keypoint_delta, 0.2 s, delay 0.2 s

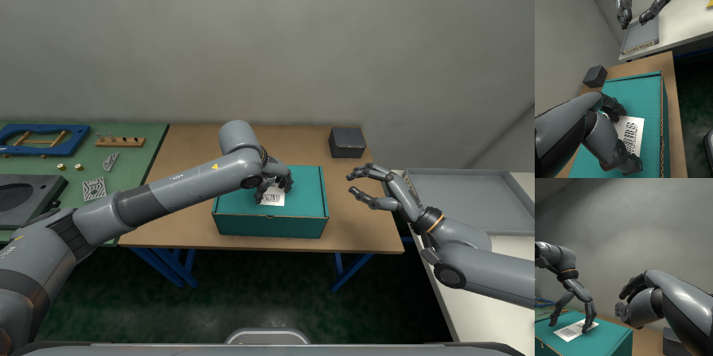R 207 440 308, -75 52 40, -6 -66 75, 13, tips 26 50 119, 26 78 125, 6 81 125, -16 81 121. L 13 524 359, -11 98 -14, -79 -17 -58, 75, tips 17 0 123, 28 -93 125, 6 -90 124, -17 -93 121. Base. Head 0 52. Camera 691, 0 79 62, 100 0 0

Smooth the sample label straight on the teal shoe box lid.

R500500501501501500501501500t500500500i500500500m500500500r500500500 L490504541496499495502502501t500500500i500500500m500490501r500500500 B500500500
